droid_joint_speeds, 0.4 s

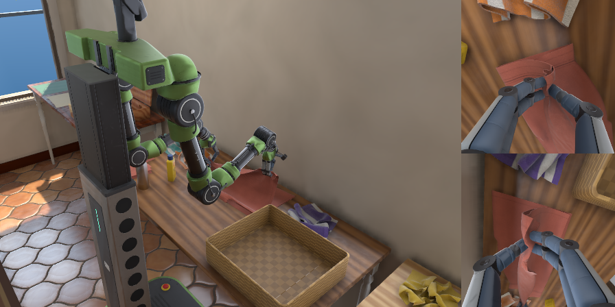R joints 0 8 109 14 -79 161, 559 -192 982, 0 0 -100, -93 -37 0, 0, tips 0 -21 143, 12 -5 143, -12 -5 143. L joints 1 -3 107 15 -67 156, 509 199 897, 0 0 -100, 93 -37 0, 0, tips 0 22 144, 12 4 144, -12 5 144. Torso joints 708. Base. Camera -561 -1217 1920, 57 66 -48, 76 -65 1

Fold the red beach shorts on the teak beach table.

[-0.01, 0.14, -0.42, -0.06, 0.30, 0.09, 1.00, 0.000, 0.000, 0.000, 0.000, 0.000, 0.000, 0.000, 0.000, 0.000, -0.02, 0.05, -0.17, -0.08, 0.16, 0.13, 1.00, 0.000, 0.000, 0.000, 0.000, 0.000, 0.000, 0.000, 0.000, 0.000, 0.000, 0.000, 0.000, 0.000]
